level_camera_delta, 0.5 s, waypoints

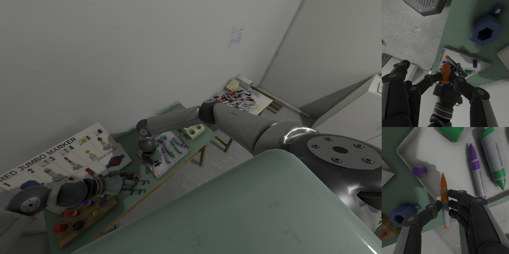R -222 742 267, -12 99 -1, 97 12 23, 9, tips 0 -14 144, 23 13 146, 0 13 146, -23 12 146. L -267 634 151, 44 80 40, -81 17 57, 11, tips 0 16 144, 23 -77 146, 0 -13 146, -23 -78 145. Base. Camera 806, 0 82 57, 100 0 0

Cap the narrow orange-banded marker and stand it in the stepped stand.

R511471503469615528491t500527485i500485494m500485494r500486494 L500500500500500500489t500488495i500501500m500519491r500500500 B500500500
